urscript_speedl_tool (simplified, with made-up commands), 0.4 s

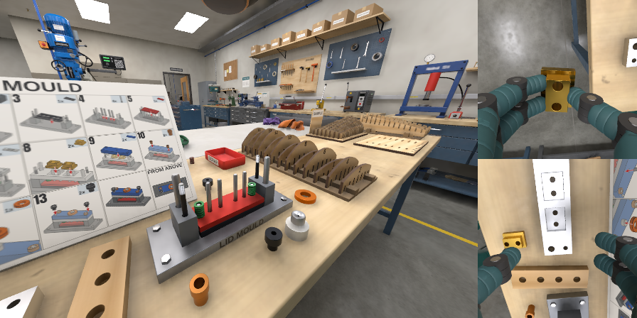R -285 80 67, -1 100 0, -54 0 84, 70, tips 0 -44 146, 12 43 147, -12 43 147. L -510 53 -80, 0 100 0, 90 0 43, 16, tips 0 17 145, 12 -17 146, -12 -17 146. Base. Head -35 20. Camera 1079, 0 35 94, 100 0 0

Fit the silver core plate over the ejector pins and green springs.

right: speedl(in_tool([0.063, -0.004, 0.108, 0.01, -0.01, -0.04]), a=5)
right: rq_move(113)
right: set_thumb([0.000, 0.000, 0.000])
right: set_index([0.000, 0.000, 0.000])
right: set_middle([0.000, 0.000, 0.000])
left: speedl(in_tool([0.000, 0.000, 0.000, 0.00, 0.00, 0.00]), a=5)
left: rq_move(252)
left: set_thumb([0.000, 0.000, 0.000])
left: set_index([0.000, 0.000, 0.000])
left: set_middle([0.000, 0.000, 0.000])
set_base([0.000, 0.000, 0.000])
set_head([0.00, 0.00])
